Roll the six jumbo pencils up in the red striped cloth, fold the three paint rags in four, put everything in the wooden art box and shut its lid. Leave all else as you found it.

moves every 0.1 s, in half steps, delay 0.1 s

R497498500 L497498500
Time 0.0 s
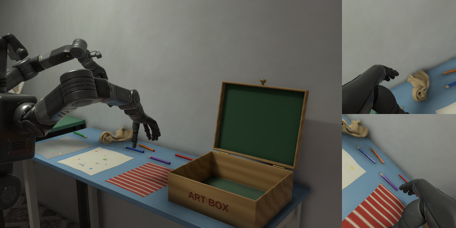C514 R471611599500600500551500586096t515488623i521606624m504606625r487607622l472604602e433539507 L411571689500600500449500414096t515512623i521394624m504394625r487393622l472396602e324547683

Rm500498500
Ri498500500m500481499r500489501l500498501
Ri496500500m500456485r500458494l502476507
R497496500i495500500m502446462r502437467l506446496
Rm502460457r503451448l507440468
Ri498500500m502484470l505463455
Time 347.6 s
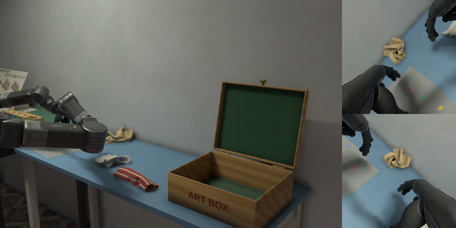C514 R398624650499600499554501584087t514496625i524598625m506597625r490540566l479539560e425594564 L364624684499600499416499445086t515504624i523402626m507403625r490459566l479461560e267588684

B498558501
B499551500
B499543500
B499532500
B499519501
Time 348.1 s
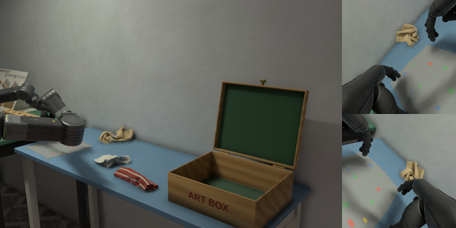C514 R374624670500600499554501584087t514496625i524598625m506597625r490540566l479539560e400594583 L340624703499600499417499445086t515504624i523402626m507403625r490459566l479461560e242588703

hold
hold
hold
hold
hold
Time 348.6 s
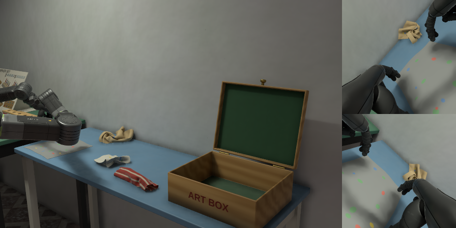C514 R372624671499600499554501584087t514496625i524598625m506597625r490540566l479539560e399594584 L338624704499600499417498445086t515504624i523402626m507403625r490459566l479461560e240588704

hold
hold
hold
R500504497 L500504497
R501512494500502500500 L500512497500498500500
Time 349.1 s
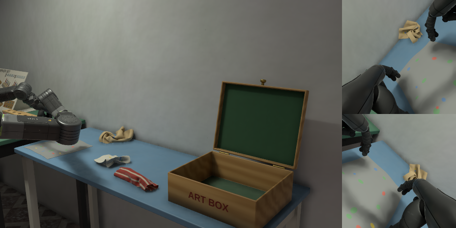C514 R371624671499600499554501584087t514496625i524598625m506597625r490540566l479539560e399594585 L337624704499600499417499445086t515504624i523402626m507403625r490459566l479461560e240588704

R501522494500504500500 L499522496500496500500
R502528493500506500500 L499528496500496500500
R502532493 L499530496500496500500
R503530490500504500500 L499530496500496500500
R501530492500506500500 L499530496502494499500
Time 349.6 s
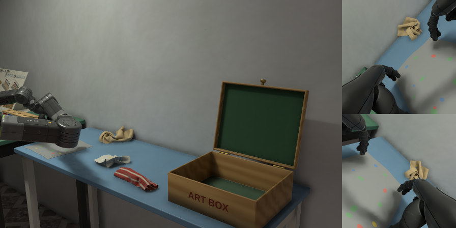C514 R372631670499600499556501583087t514496625i524598625m506597625r490540566l479539560e399598583 L337631704499600499418498442086t515504624i523402626m507403625r490459566l479461560e240592703

R501532492 L499530496
R501532494502504499500 L500532497500496500500
R502530496502504499500 L500532497500496500500
R500528497 L500528497
R500524497 L499524498
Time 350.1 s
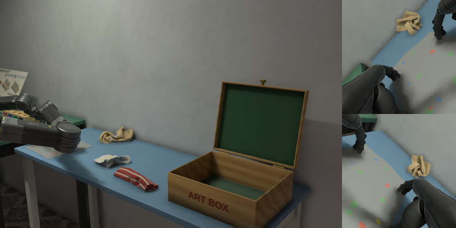C514 R373638669500600499559501581087t514496625i524598625m506597625r490540566l479539560e398602581 L338638703499600499420499439086t515504624i523402626m507403625r490459566l479461560e240596703

R499518496 L499516498
R500512497 L499512498
hold
hold
R499498498 L499498498
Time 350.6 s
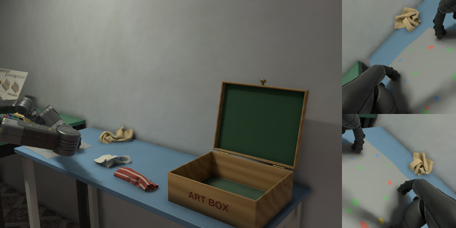C514 R373643669500600499560501580087t514496625i524598625m506597625r490540566l479539560e398604580 L337643703499600499421499439086t515504624i523402626m507403625r490459566l479461560e240598702

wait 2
R499500498 L499498498
R499502498 L499502498
R499504498 L499504498
R499504498 L499506498
R499506498 L499506498
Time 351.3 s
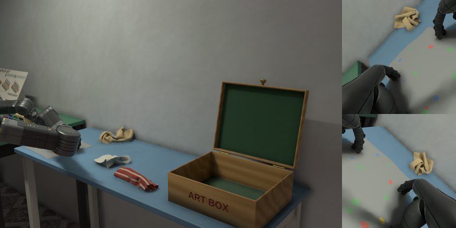C514 R373644669500600499560501580087t514496625i524598625m506597625r490540566l479539560e398604580 L337644703499600499421499439086t515504624i523402626m507403625r490459566l479461560e240598702

R499506498 L499508498
R500506500
R500506500
R499506498t501501500i500499500m500499500 Lt500499500m500502501
R498506497t501509502i500495501m500495501r500500498l500500499 L498506497t501491502i500504501m500506501r500500499l500500499
R496506495t501519501i499491501m500491500r500500497l501500497 L496506495t501482501i500508501m500510500r500500497l501500497
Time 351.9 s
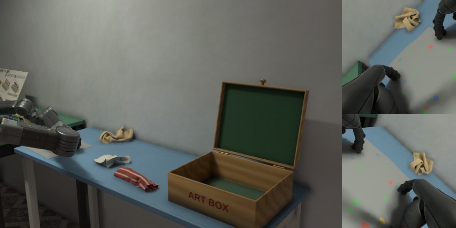C514 R373644669500600500560500580087t514496624i524597625m506597625r490540566l479539560e397605580 L338644703500600500421500439086t515504624i523403626m506403625r490459566l479461560e240599702

R495504494t501524501i499489501m500488500r500500497 L494506495t501477501i500510501m500512500
R497506492m500490500r500500497l501501497 L494508495t501481500i500509501m500510500r500500497l501499497
R498506494t502518499i500492500m500492500r500500497l501500497 L494508495t501483498i500510499m500508499r500500497l501500497
R498506494t502514498i500492499m500493499r500500497l500500498 L494506495t501487497i499510499m500507499r500500497l500500498
R498506494500500500500t501512497i500491499m500492499r500500497l500500498 Lt501488497i499513498m500510499r500500497l500500498
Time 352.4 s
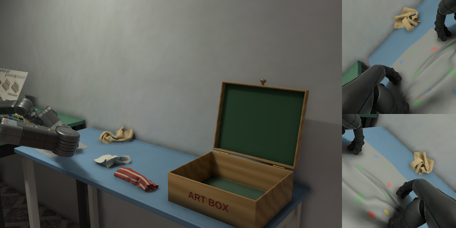C514 R372644668499600499560501580051t515518625i523585626m506583625r490540561l479539555e397605580 L337644702500600499421500439049t515479625i524414626m506418624r490460561l479461555e239599702

R498504494t501505498i499494499m500496499r500500499 L494506495t501495498i499509499m500506499r500500499
R497502492t500494500i499500500m500502501r500500502l500500501 L492504493t500507501i500502500m500498501r500500502l500500501
R495502491t499487501i500501500m500505501l500500503 L491504495t499515501i500498500m500493501r500500504l500500503
R495502491t499484501i500504500m500507501r500501504 L492504493t499518501i500495500m500491501
R497502492t499490501i500501500m500503501r500501504l500500502 L494504495t499510501i500500501m500497501l500500502
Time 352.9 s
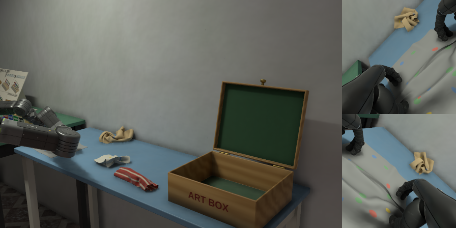C514 R371644667499600500559500580053t515514624i524584626m506582625r490540563l479539556e398605580 L336644701500600500421500439052t515485624i524417625m506419625r491460563l479461556e238599702

R498502494t500494500m500502501l500500502 L494504495t500507501i500500501m500497501r500500502l500500502
R498504494t500499500i500496500m501499501 L494504495t500501500i500503500m500501501
R498504494t501508500i500497500m500497500l500500502 L495506494t500496500i500501500r500500502l500500502
R495506494t501518498i499494499m500493499r500500498l500500499 L495508494t501486499i500504500m500506499r499500500l501500500
R495506494t502525496i499491499m500489498r500500497l501500497 L494508492t501479497i499507499m500509498r500500497l501500498
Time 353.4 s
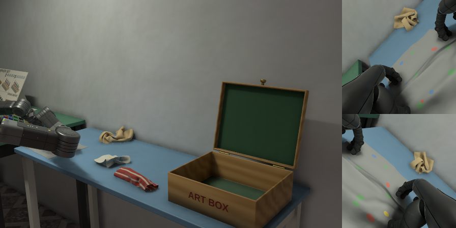C514 R370644666500600500559500580050t515516624i524580625m506581625r490541565l478539559e398605579 L335644701500600500421500439053t515486624i524417626m506419625r490460565l479461559e238599702

R495504494t502522496i499490499m500489498 L492506493t502478496i499511499m500511498r500500497
R498504494i500491499m500491499r500500497l501501498 L494506495t501482496i499513498m499510498r500500497l501500497
R497504492t500504500i500493500m500494500r499500497l500501498 L494506495t501488498i499512499m499509499r500500497
R497504492t499498501l500500498 L492506493t500498500m500505500l500500498
R495504491t499496502m500499501r500500499 Lt499502501i500504500m500501501
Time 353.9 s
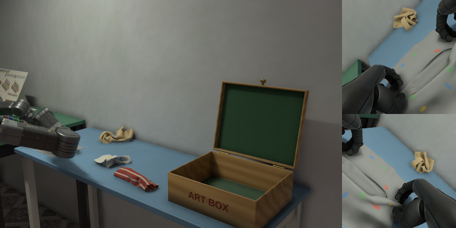C514 R369644665500600500559500580018t517537621i523571625m506568623r490541561l479540555e398606579 L334644700500600500421500439015t517461620i523429624m506433623r490460561l479461555e237599702

R497506492t499492502i500500501m500503501r500500502l501500502 L492506496t499509503i500500501m500497502r500500502l500500501
R497506492t499489502m500504501r500500504l500500502 L492506496t499513503i501499501m500496502r500501503l500501503
R497506492t499490502i500501500m500503501r500500504l500499505 L492508493t499513503i500499501m501496502r499499504l500500505
R497508492t499495501i500498500m500500501r500500504 L494508495t499506502i500502501m501499501r499499504
R497508492t500500501i500498500m500501501 L494508495t500502501r500500502l500500502
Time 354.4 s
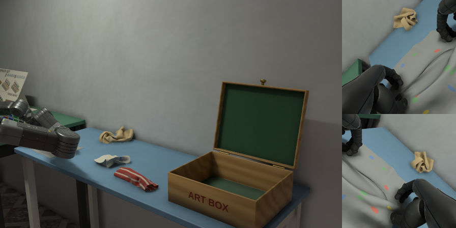C514 R368644665500600500559500580031t515526624i524572625m506571625r490540565l479539559e398606579 L333644699500600500421500439031t515475624i524428625m506430625r490460565l479461559e236599702

R495506491t501508498i499495499m500497499r500500499l500501500 L492508493t500499500i500505500m500502500r500500501
R495506491t501516496i499491498m500493498r500500497l501500497 L492508493t500491498i499505499m499504499
R495506491t502519494i499489497m499490497l501500497 L492508493t501483496i499509498m499507498r500500497l501500498
R497506492i499491498r500500497l501501497 L492506493t502479493i499511497m500509496
R497504492t501508498i499493499m500495499r500500497l501501498 L492506493t502484495i499510498m500508498r500500497l501499497
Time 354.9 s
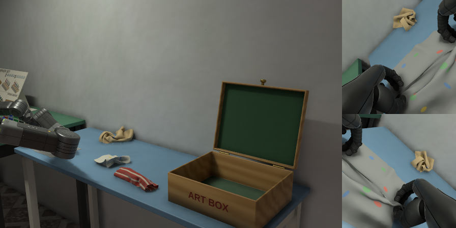C514 R367645663499600500559500580002t517545619i523562623m506562622r490540562l479539556e398606578 L332644698500600499421500439008t516459621i524435624m506438623r490460563l479461558e235600702

R497502492m500497500l500500498 L494504495i499507498r500500497l501499497
R497504492t500505499i499495499m500496499r500500497l500500498 L494504495i499505499m500504499
R497506492t500506498i499494499m500495499l500500498 L494504495t500495499i499506499m500505499r500500497l500500498
R495506491t500507498i499493499m500494499r500501497l500501498 L494506495r500499497l500500498
R494506489m500494498l500501498 L491506495t500494498i499506499m500506499l500500498
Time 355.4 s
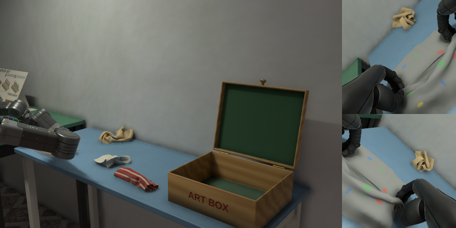C514 R366644663500600500559500580001t516545620i523561624m506561623r490540559l479540553e398607578 L332644697500600499421500439000t517454620i523439624m506441623r490460560l479460554e235600702

R494508489t501508497i499492498m500493498 L489506493t500493497i499507498r500499498l500499498
R495508491t501509497r499501499l500501499 L492508493t500492497m499506498r500499498l500499498
R497506492i499492498 L494508495i499507498m499506497
Ri499491497r500501499 Lr499499499l500499499
Rt500510496m499492497r500501499 Li499508498m500507498r499499499
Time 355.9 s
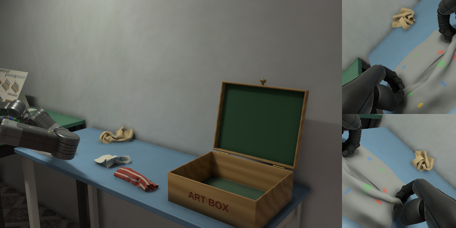C514 R365644662500600500559500580000t517545621i523560624m506560624r490542556l478542551e398607578 L331644696500600500421500439000t517454620i523440624m506442624r490458556l478459551e234600701

L496506498t500492497
Lt500491497r500499499
Lt500490496m500507497
L496508498i499508497
Li499509497
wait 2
R499500496 L496502498t500490496
R499492496 L498494497
R500482497 L498484497
R502470499 L499474498m499508497
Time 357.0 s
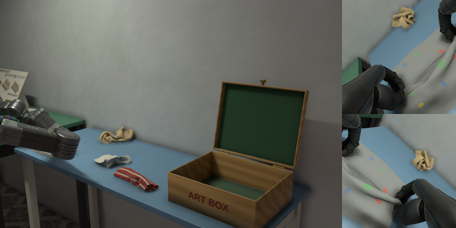C514 R365644661499600499559501580000t516545621i523560624m506559624r490542556l478542551e398607578 L330643696499600499421499439000t518454621i524441625m506443624r490457556l478458551e234599702

R503466500i499491497 L500468500t500489495
R504468502502498499500 L503466500502498499500
R508470507503496498500 L506468501505496496500
R509472508505496496500t501511495 L504468502505496496500
R510472510505496496500 L505468504506494495500
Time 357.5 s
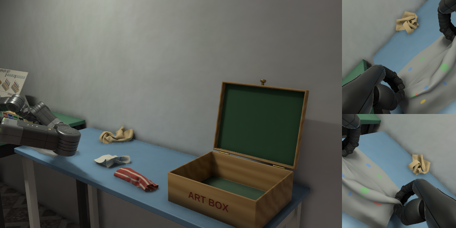C514 R367636663501600501558499581000t517544621i524560624m506559625r490542556l478542551e399603579 L331635697501600501422502438000t517454621i524441625m506445624r490457556l478458551e235596702

R510472510504494495500 L505470504505494496500
R513470510504494495500 L507470502505494496500
R512472509505496496500 L507470502505496496500i498509497
R512472509505496496500 L508470504506494495500
R510474510506494495500 L509472505506494495500
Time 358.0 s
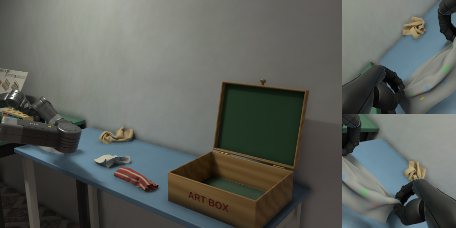C514 R370630665504600504555494583000t517544621i524560624m506559625r490542556l478542551e399600579 L333629698504600505425507434000t517454621i523441625m505445624r490457556l478458551e237595703

R513476513 L510476510506496495500
R514478515505496496500e504484502 L511480514505498496500
R515478516505498496500 L515482516505500496500e507488502
R515480516506500495500 L516482518505500496500
R515484516506500495500 L516484518506500495500
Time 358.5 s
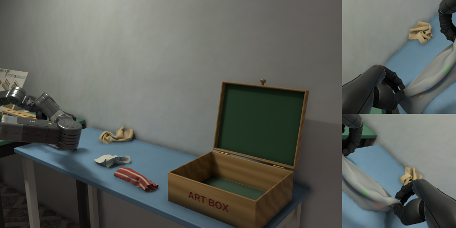C514 R374624670508599509552488585000t517545621i524560625m506559625r490542556l478542551e400596580 L337623702508599511427513433000t517454621i523441625m505445624r490457556l478458551e240592703

R516486518506500495500 L516486518506500495500
R516484521506500495500 L516484518505500496500
R516484521505500496500 L515484519505500496500
R518484519505500496500 L515484519505500496500
R516484518506500495500 L515484519506500495500
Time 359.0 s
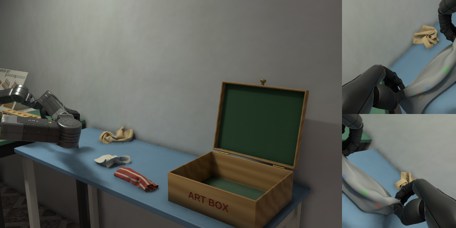C514 R378620675511599513551483584000t517545621i524560625m506559625r490542556l478542551e400595581 L341620707511598515427518434000t517454621i523441625m505445624r490457556l478458551e242591704

R516484518506500495500 L516484518506500495500
R516484518506500495500 L516488518506500495500
R518486519506500495500 L518492519504500495500
R516490521506500495500 L518494519505500494500
R516496521506500495500 L516498521506500495500
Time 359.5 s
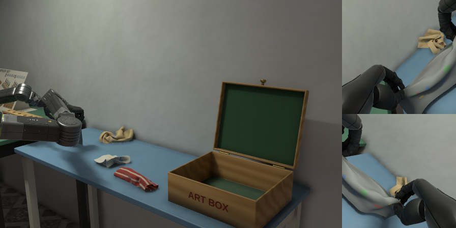C514 R383617681515597518550477583000t517545621i524560625m506559625r490542556l478542551e399594583 L345618713515597519428524435000t517454621i523441625m505445624r490457556l478458551e244591703

R518500519506500495500 L516502521506500495500
R516504518506500495500 L515506516506500495500
R515506516506500495500 L511508511506500495500
R507504509 L506504505505500496500
R502500503 L501500502
